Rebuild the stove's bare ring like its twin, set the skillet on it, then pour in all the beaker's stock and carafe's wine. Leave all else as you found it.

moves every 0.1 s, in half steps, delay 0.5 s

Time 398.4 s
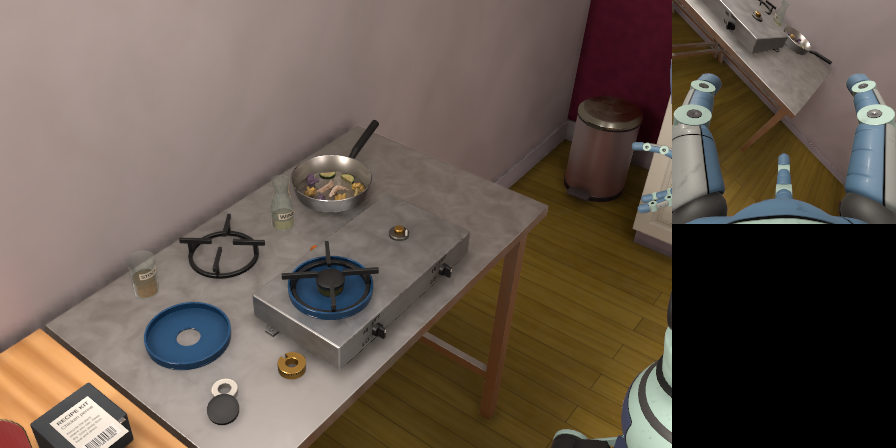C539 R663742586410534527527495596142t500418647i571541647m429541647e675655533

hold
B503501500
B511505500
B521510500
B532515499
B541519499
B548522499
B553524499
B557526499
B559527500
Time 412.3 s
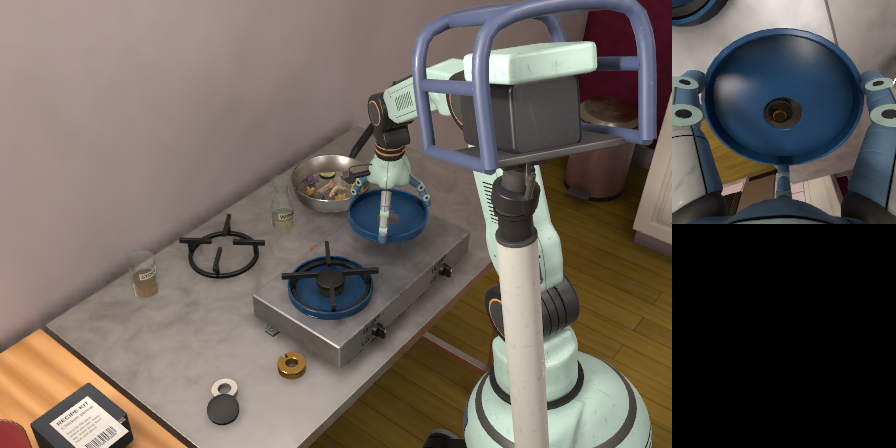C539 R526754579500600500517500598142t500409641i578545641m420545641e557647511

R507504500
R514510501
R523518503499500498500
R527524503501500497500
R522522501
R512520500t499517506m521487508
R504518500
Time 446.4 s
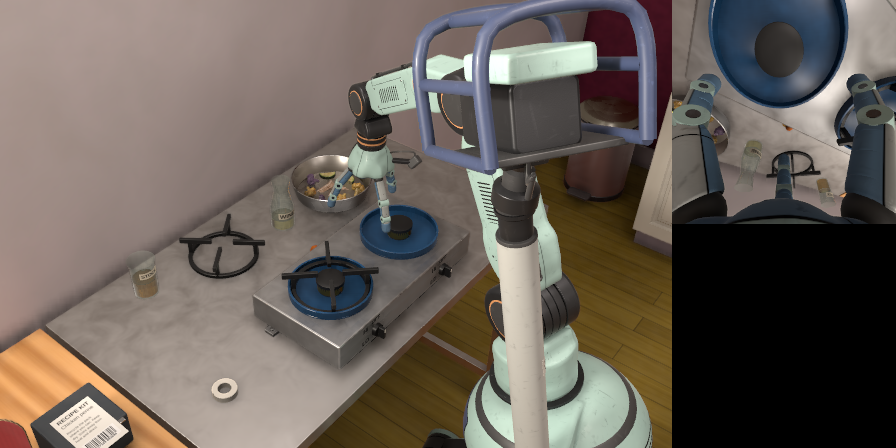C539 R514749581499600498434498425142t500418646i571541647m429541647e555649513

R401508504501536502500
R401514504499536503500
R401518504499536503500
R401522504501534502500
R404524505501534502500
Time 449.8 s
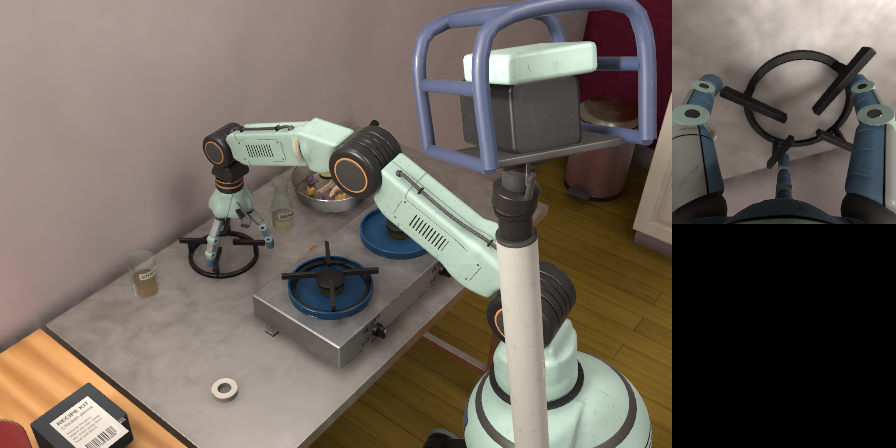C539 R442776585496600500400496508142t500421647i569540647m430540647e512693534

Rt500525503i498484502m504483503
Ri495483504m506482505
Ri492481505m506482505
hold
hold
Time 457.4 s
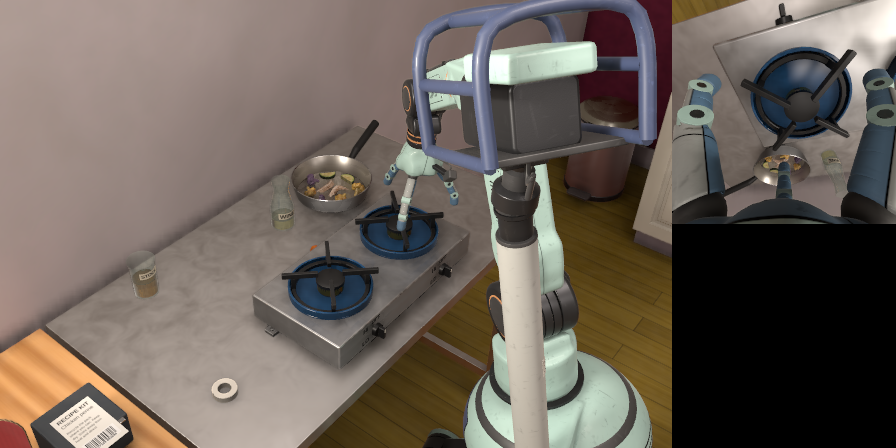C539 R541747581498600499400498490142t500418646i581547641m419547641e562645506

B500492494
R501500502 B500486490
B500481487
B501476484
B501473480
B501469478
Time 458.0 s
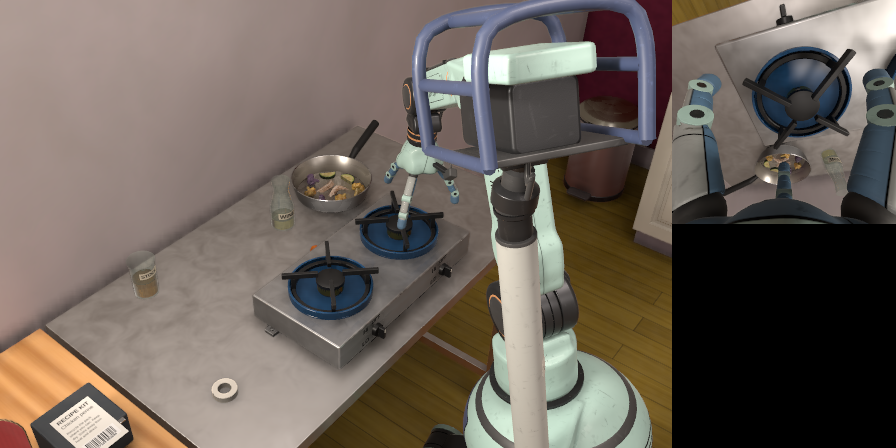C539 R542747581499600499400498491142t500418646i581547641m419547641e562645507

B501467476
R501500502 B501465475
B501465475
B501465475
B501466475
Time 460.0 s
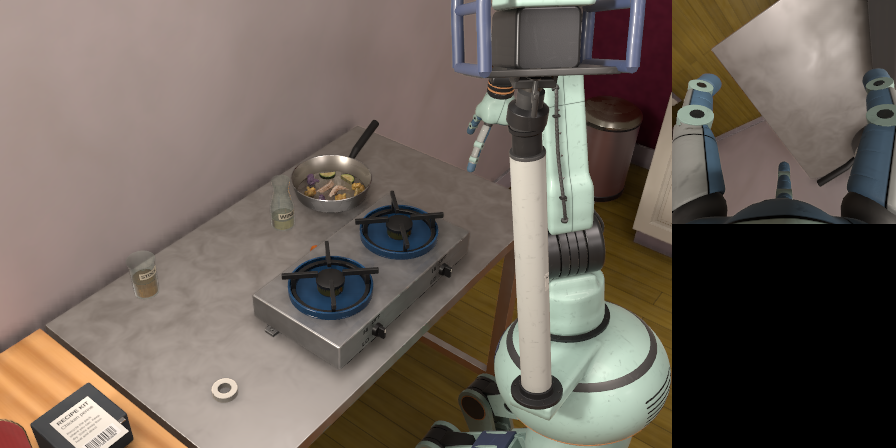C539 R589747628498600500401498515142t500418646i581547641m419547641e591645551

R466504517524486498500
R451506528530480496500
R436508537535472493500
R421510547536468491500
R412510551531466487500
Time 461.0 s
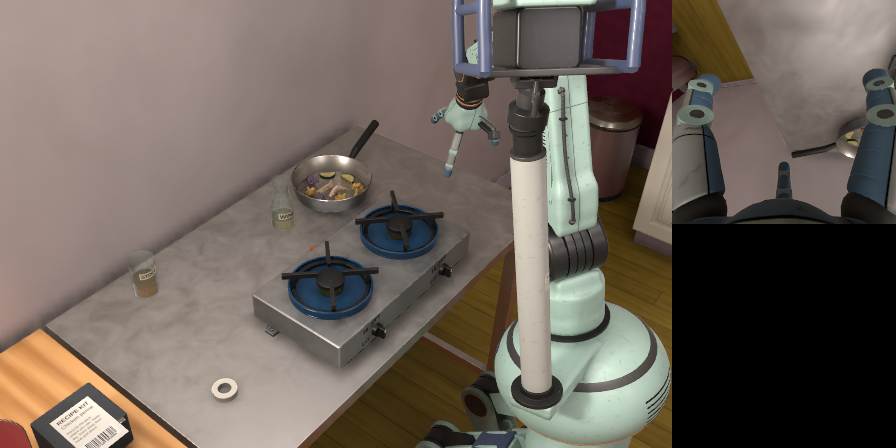C539 R571749640501594533401505489142t500418646i581547641m419547641e589645547

R410512556507466475500
R411510558503464473500
R413510557497464471500
R416510555491466468500
R425508550487470469500
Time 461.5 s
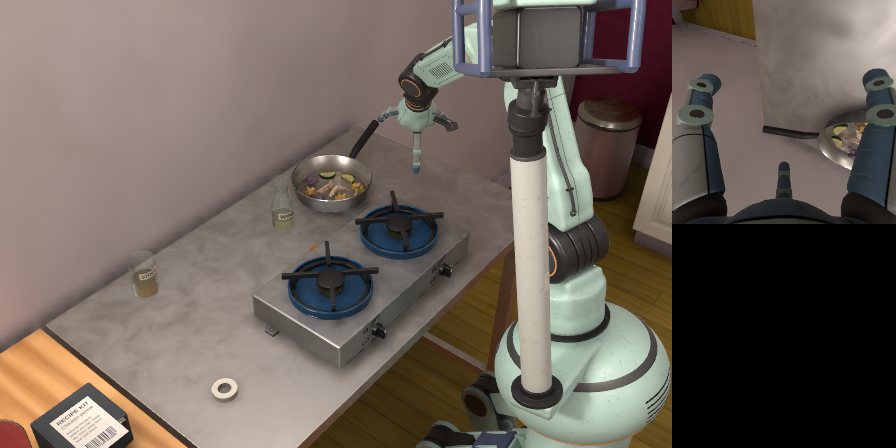C539 R545752656505587548413528459142t500418646i581547641m419547641e580651560

R441508538485476474500
R458506527485482478500
R473502518489488485500
R484500512493494492500
hold
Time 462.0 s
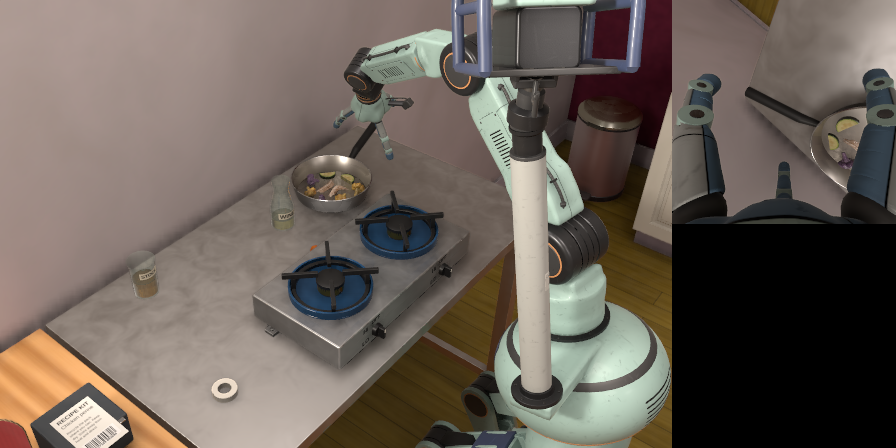C539 R522755671514587548442546433142t500418646i581547641m419547641e564666576

R498500501
hold
hold
Rt500494497i495497503m505497503
Rt500499500i492495504m508495504
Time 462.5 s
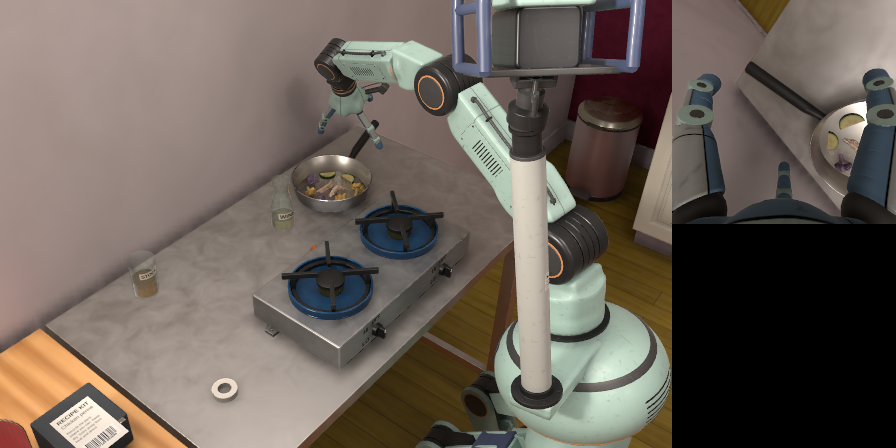C539 R513756677522589540458545421142t500418646i581547641m419547641e553682586

Rt500501501i484491508m516491508
Ri484491507m516491507
Ri484491506m516491506
Ri484490505m516490505
Ri483490504m517490504
Ri485491502m515491502
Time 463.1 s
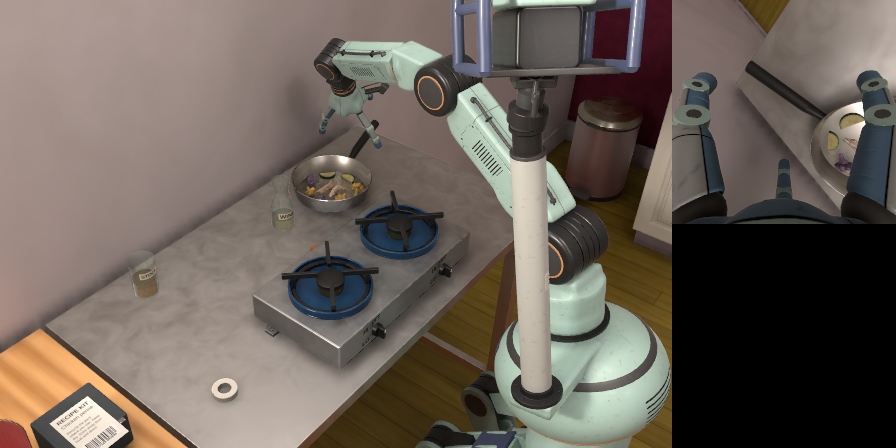C539 R513756677521589540458545422142t500415645i576544644m424544644e553682586

Ri489494501
Ri493496499m507496499
Ri494497499m506497499
Ri495497499m506497499
R500502500t500499499i494497498m506496498
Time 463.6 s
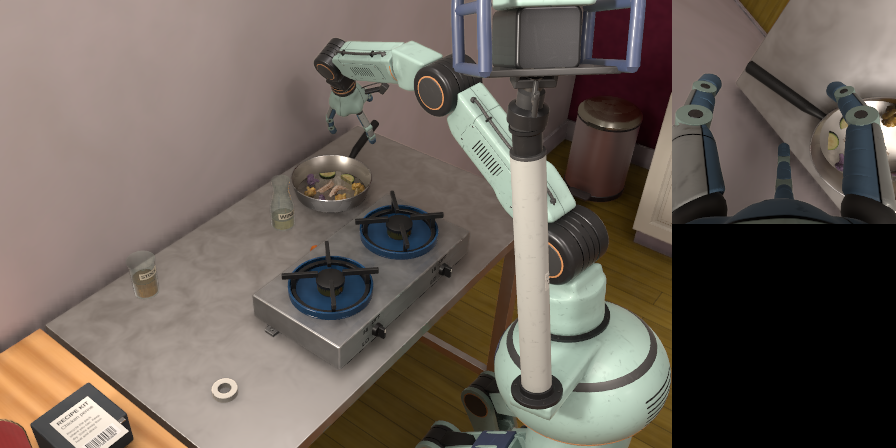C539 R513756677521589540458545422117t500418647i551529653m449529653e553682586

R500510500t500498499i495497498m506497498
R500522500i495497498m505497498
R502540499500502500500t500498499i495497497m505497497
R502552499t500498500i495497497m505497497
R499550498502502499500i495497497m504497497
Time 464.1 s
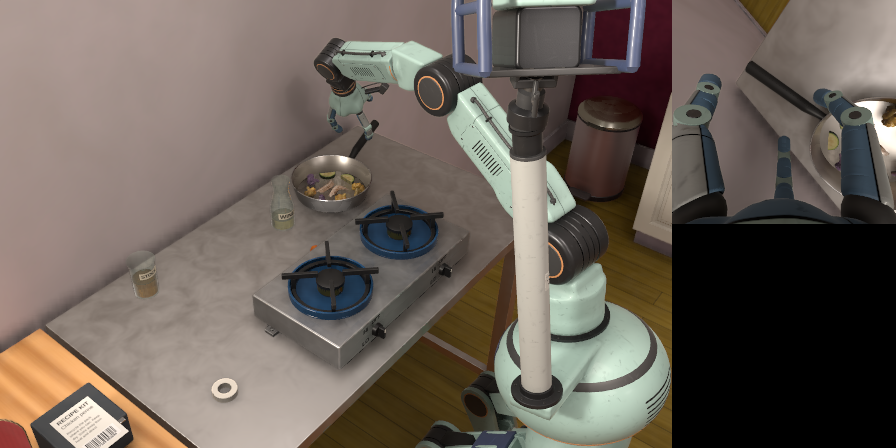C539 R513756677521589540458545422100t500418647i540523652m460523652e553682586

R499542498
R502536499
R502534499
R500530500
R500522500
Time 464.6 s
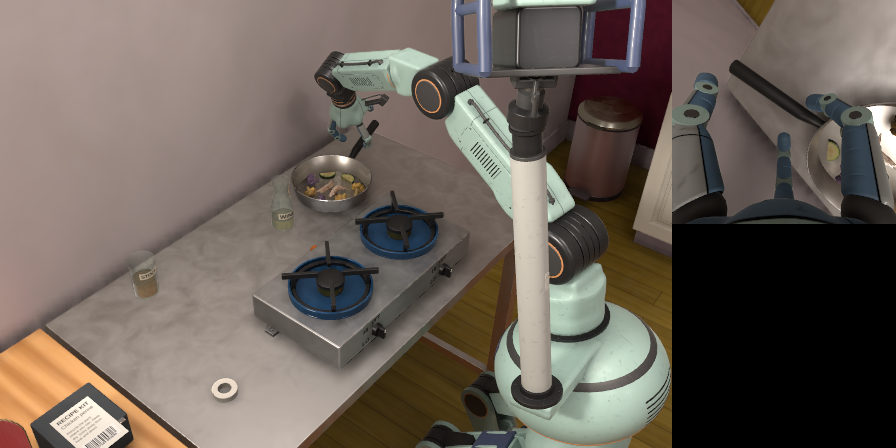C539 R513765677522589540457546422089t500415646i531518648m469518648e552685587

R500512500
hold
Rt500496498
Rt500494496
R500500500t500491495i491495500m509495500
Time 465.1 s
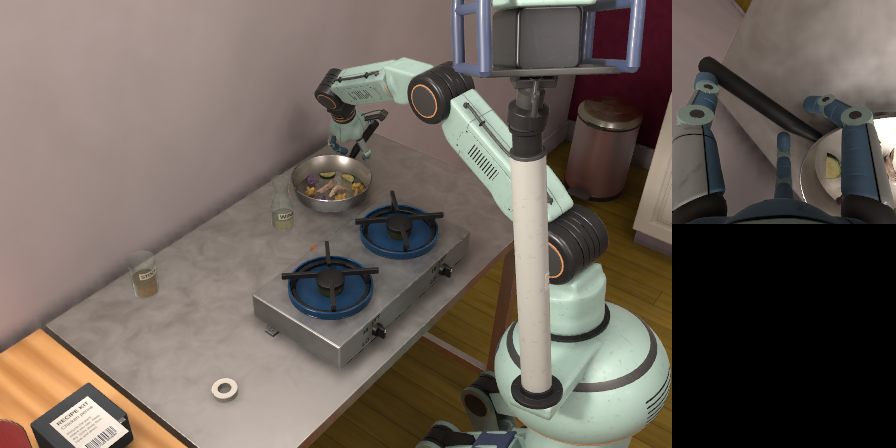C539 R513774677523589540457546423086t500414646i529517646m471517646e551688588

Rt500499499i492495501m508496501
Rt500505503i485491495m515492495
Rt500507504i484491493m516491493
Rt500505503i484491493m515491493
Ri487493494m512493495
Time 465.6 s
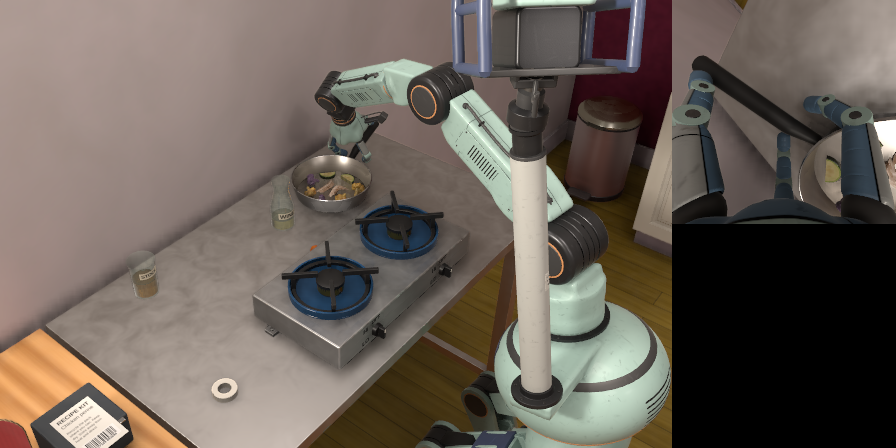C539 R513775677523589541457546423089t500410643i529517646m471516646e550689589

Rt500501500i486492492m513493494
Rt500499499i485493490m513494493
Rt500498499m513495493
Rt500497499
Rm513497493
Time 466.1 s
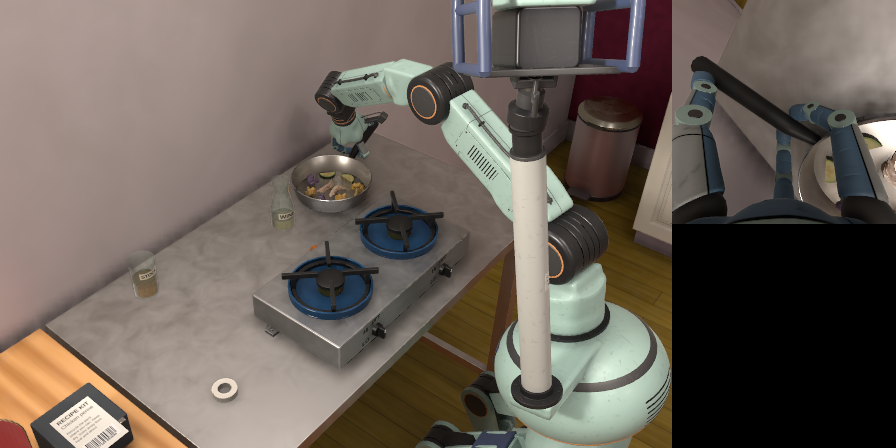C539 R513775677523589540457546423063t500412645i513507643m487507642e550689589

Ri485496491
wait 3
R499496498
hold
R499496498
hold
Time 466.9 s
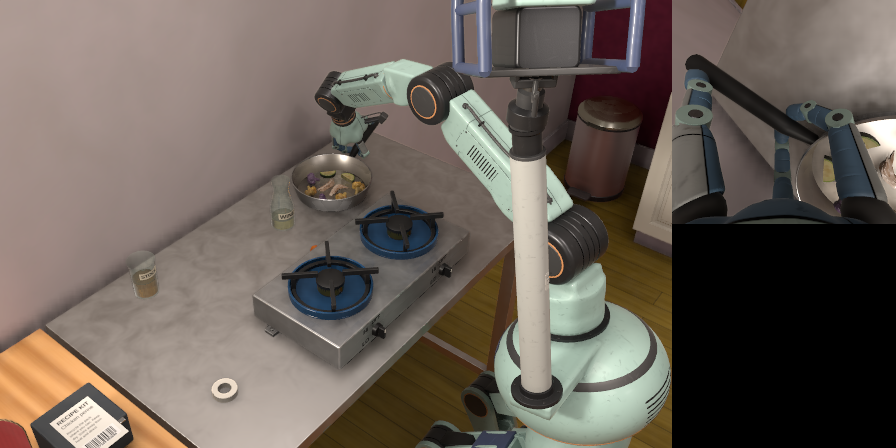C539 R513775677523589541457546423063t500408643i513504642m488504642e550689589

hold
R500490500498500501500
R500484500497500502500
R502474499493500504500
R502468499491500505500t500511505
R500468500493500504500t500513505
R500474500493500504500t500513505
R502484499t500515505i486494491m514495492
Rt500513505m514493491
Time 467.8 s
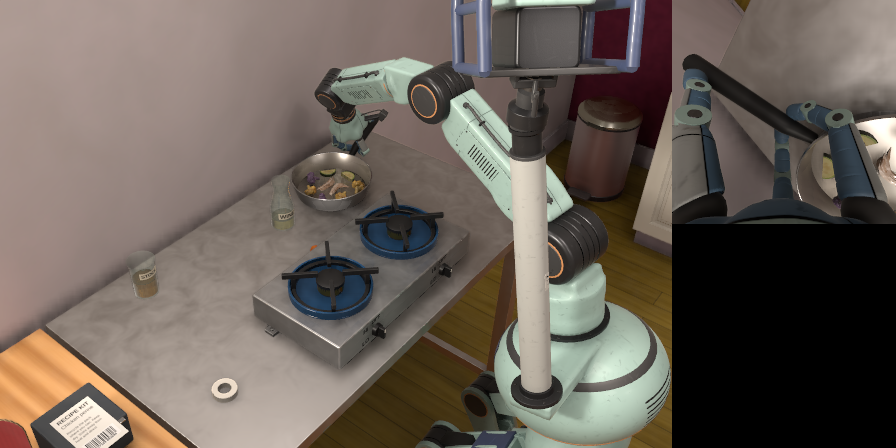C539 R513773677522589540457545422064t500407642i513504642m487504642e551688588

R501496497495500503500t500511506i487492491
hold
R500496500495500503500
hold
hold
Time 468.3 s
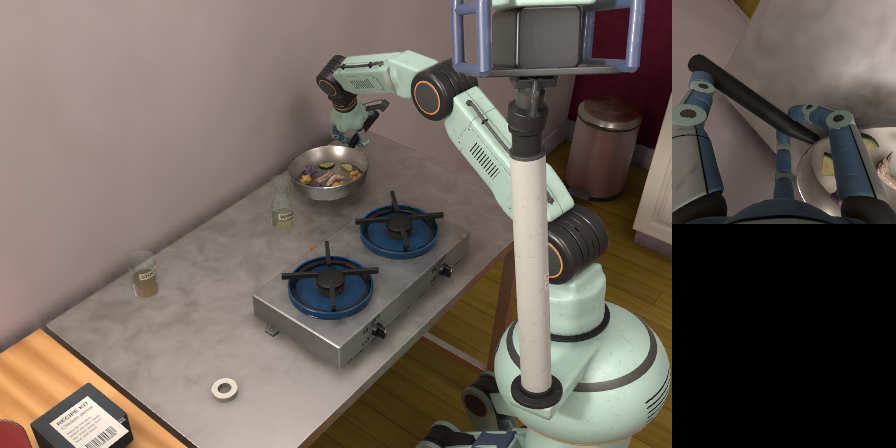C539 R513768677520591537456542421063t500412644i512508643m486508644e552686588

R501496497495500503500
hold
R501492497
R501486497
R503472494498500501500
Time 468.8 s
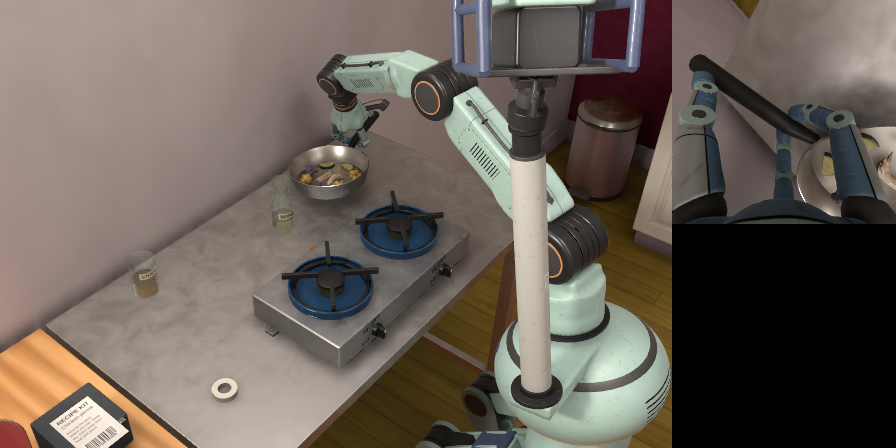C539 R513768677520591536456541420063t500412645i513507643m486507644e552686589

R505458485
R512444472498496501500
R519434457496492500500
R525430444496490500500
R529430435497488502500
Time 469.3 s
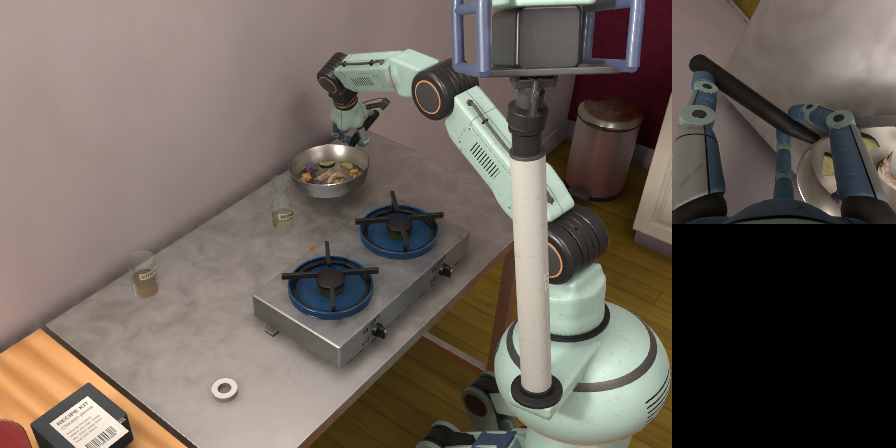C539 R513766676520591536456541420063t500412645i513507643m486507644e553686588

R532432427495488503500
R535440420495488503500
R538452414494488501500
R541464410494486501500
R540474408494486501500
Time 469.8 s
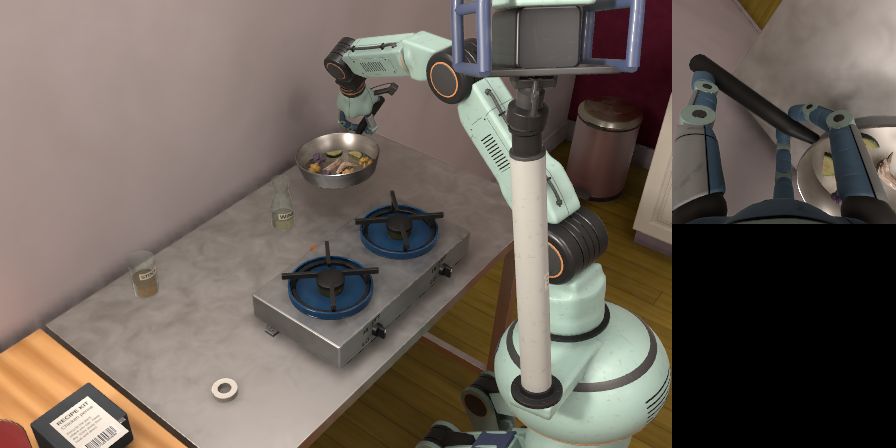C539 R518751666518590539461543418063t500412645i513507643m486507644e558672579

R541486407494488501500
R542492409496490500500
R538496414496490500500
R532498424494490501500
R527498438493492500500
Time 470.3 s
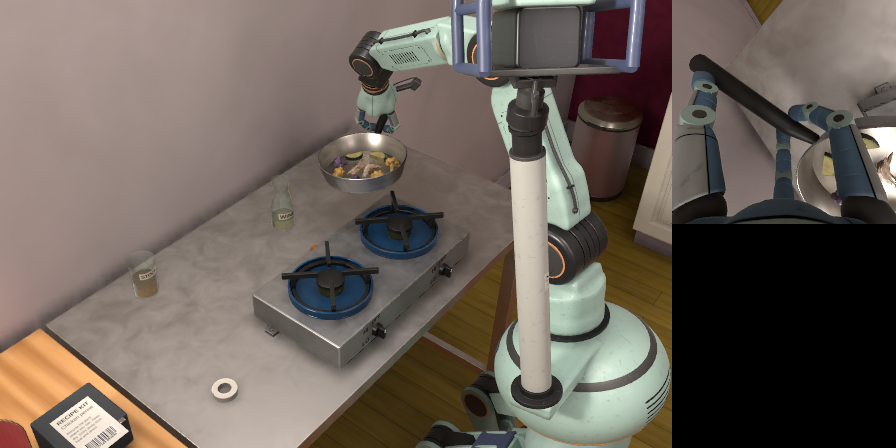C539 R527738643512590541472543414063t500412645i513507643m486507644e573653560

R521496456493496500500
R511496471494498501500
R504498484494498501500
hold
hold
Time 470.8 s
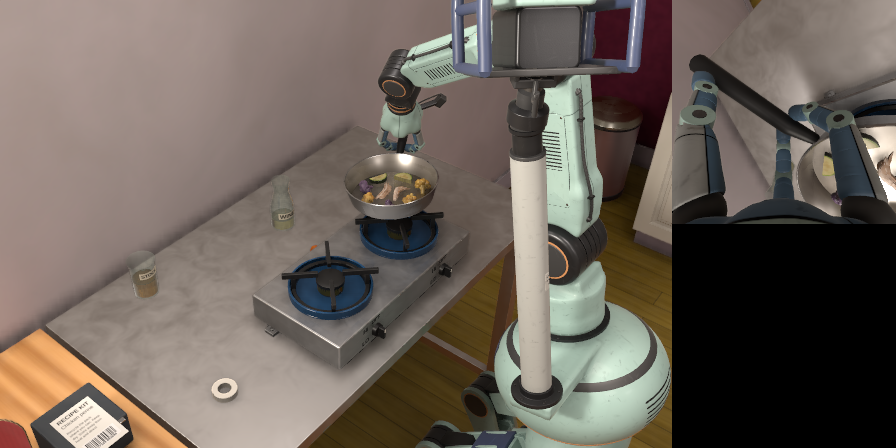C539 R537737621508590542481543412063t500412645i513507643m486507644e589644542

R500496500
hold
hold
hold
hold
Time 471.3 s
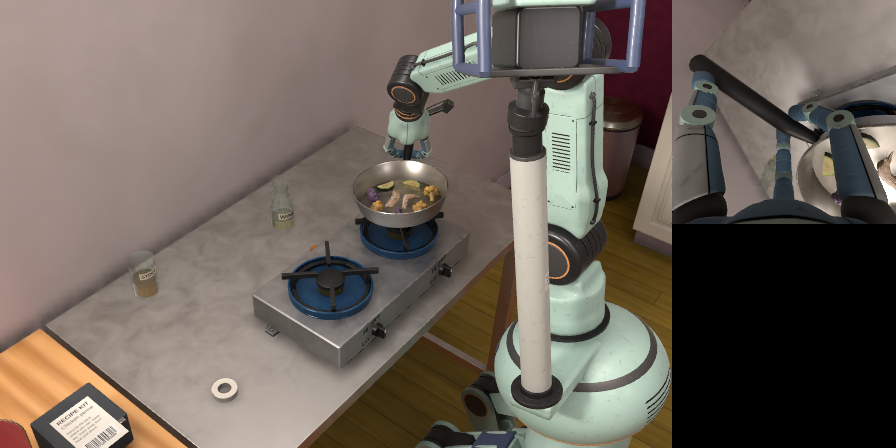C539 R540737615507591542483542411063t500412645i513507643m486507644e594642537

hold
R501500497496500500500
hold
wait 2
R501504497496500500500
R501514497
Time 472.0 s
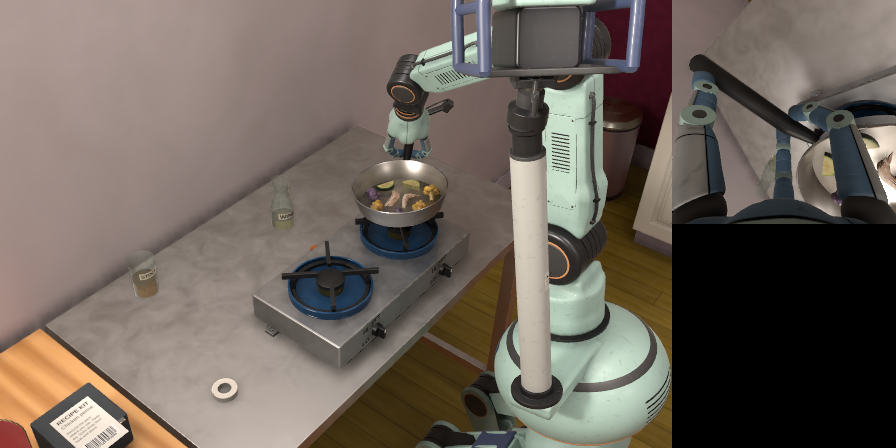C539 R540737615507591542483542411063t500412645i513507643m486507644e594642537

R502520496
R502522496497500499500
R501518497499500498500
R499512498500500500500
R501506497500500500500
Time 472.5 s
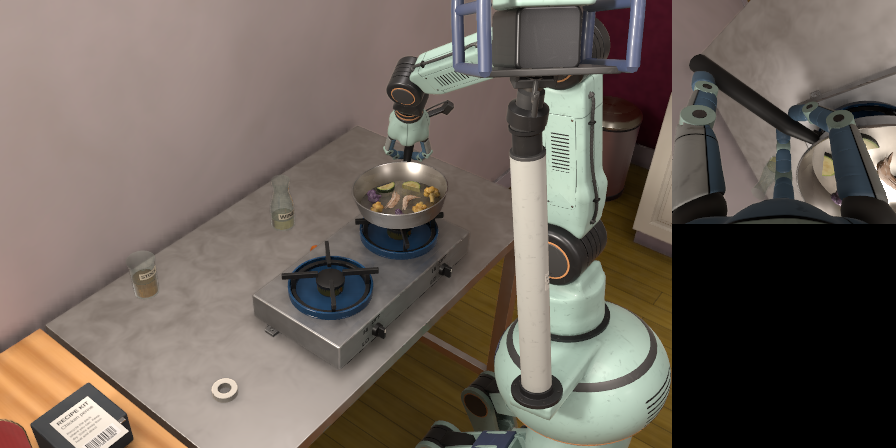C539 R540739615508591542484542411063t500412645i513507643m486507644e593642538

R501502497502500499500
hold
hold
hold
Rt500494497i507504499m493504499
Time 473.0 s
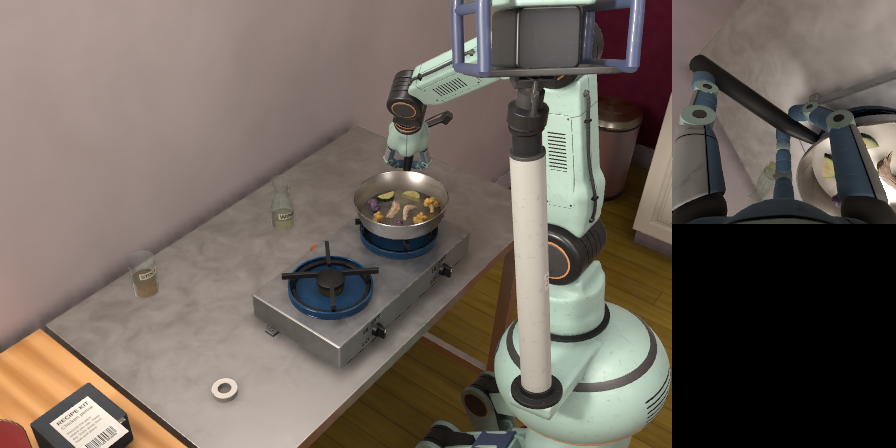C539 R540744615509589544484545412062t500412645i513507643m486507644e591643539

R502498499498500501500t500493496
Rt500490494i507504498m493505498
Rt500499499i508505499m493505499
R500504500502500499500t500504502i513508503m487508503
Rt500506503i516510504m484510504
Ri515509504m485509504
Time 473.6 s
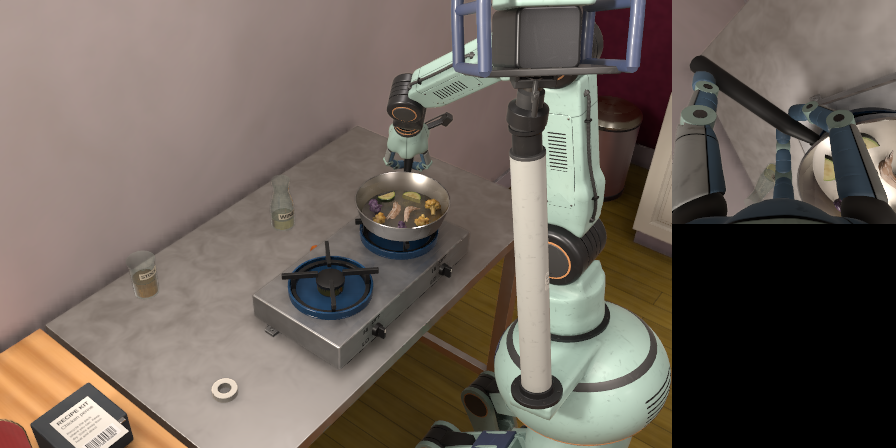C539 R540744615509589546484546413063t500412645i514507643m486507643e591643539

hold
Ri505503501
hold
hold
R500488500
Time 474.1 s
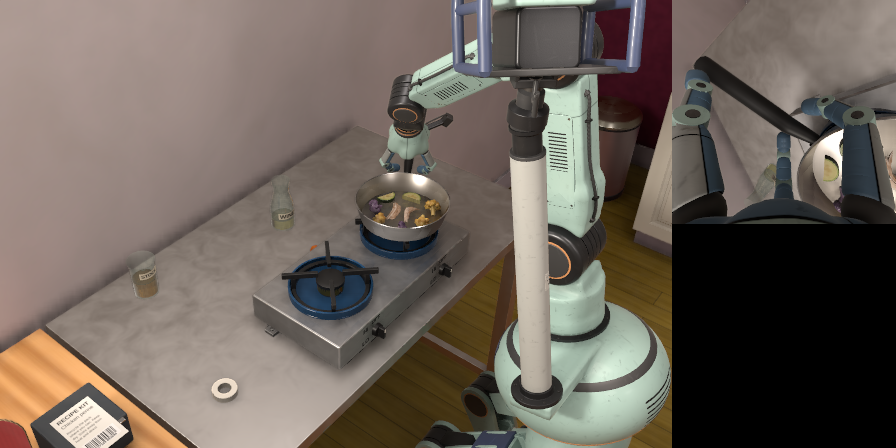C539 R540745615509588546484547413090t500409643i529517644m471517644e591643539

R498472501
R496450498
R492438491502500503500
R473444465505500513500t500501500
R451460438508498523500
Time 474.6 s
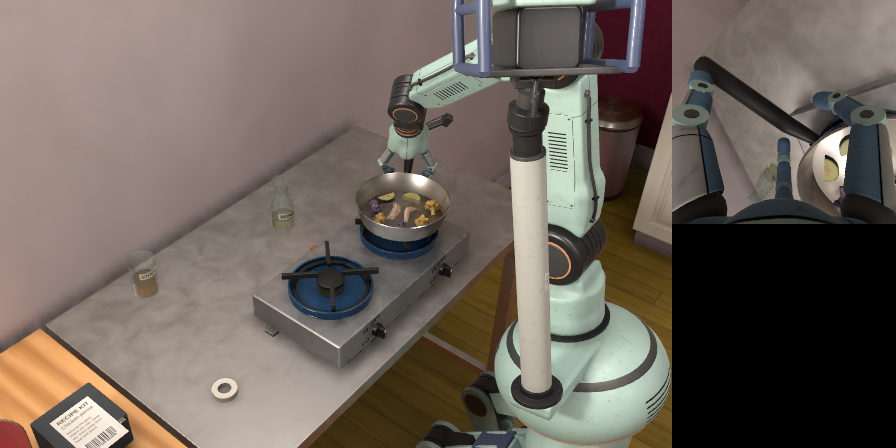C539 R540744615509588546484547413103t500411644i539522646m461522646e591643539

R437472426511496528500
R429480425510496529500
R425488430506496527500
R418490434503496526500t500499500
R413494441501496525500
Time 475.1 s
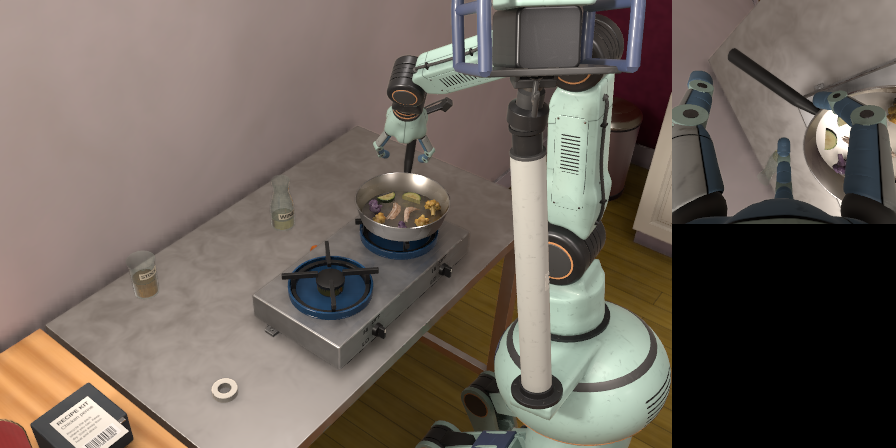C539 R536731610503587549481548415103t500411644i539522646m461522646e598642534

R408498444498496524500
R405500451496494521500
R405500455495494519500
R405502455493494520500
R406502457493494520500
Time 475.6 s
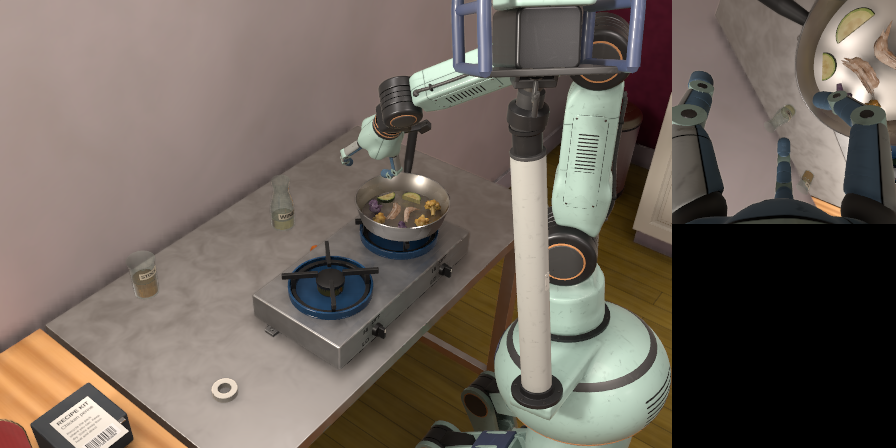C539 R514726591480581555471549418103t500411644i539522646m461522646e605641535

R403504456492494518500
R403510459491494517500
R404522461490494515500
R407532466489494513500
R408538468488494511500
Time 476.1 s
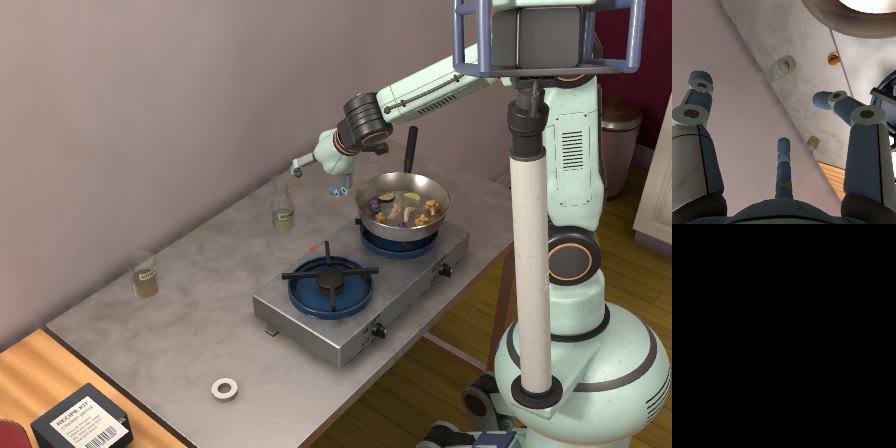C539 R488726577462577551466540415103t500411644i539523646m461522646e593643539

R410542468487494510500
R409546469487494510500
R410548471487496510500
R411548473489496509500
R410550471488494507500
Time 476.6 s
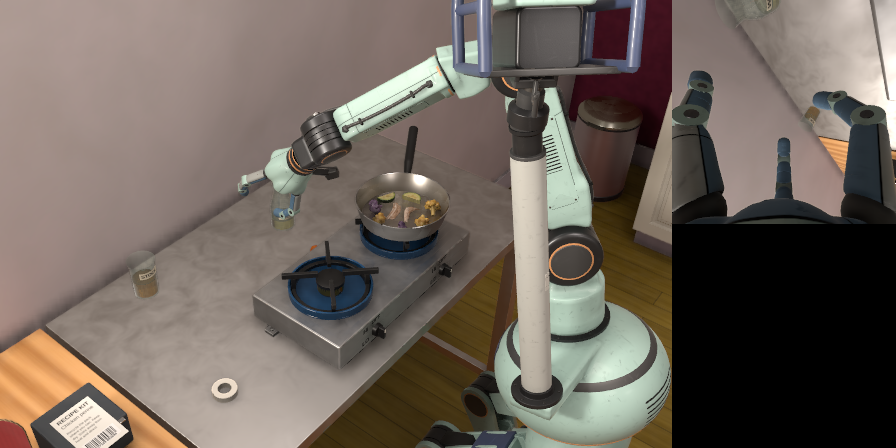C539 R461731566450576542466527410103t500411644i539523646m461522646e574647540

R411550473486494508500
R412550475487494510500
R418546478489494509500
R431540480490496506500
R448530486491498505500
